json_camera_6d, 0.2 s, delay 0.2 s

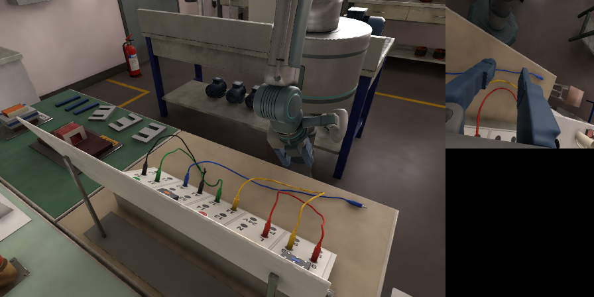R 225 30 746, 46 49 74, 86 -3 -51, 45. Camera 1418, -4 -80 -60
{"arm": {"position": [0.225, 0.030, 0.746], "rotation": [0.232, -0.869, 0.437, 0.857, -0.030, -0.514], "gripper": 0.045}}

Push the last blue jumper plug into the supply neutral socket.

{"arm": {"position": [0.246, 0.036, 0.746], "rotation": [0.382, -0.877, 0.291, 0.658, 0.036, -0.753], "gripper": 0.045}}
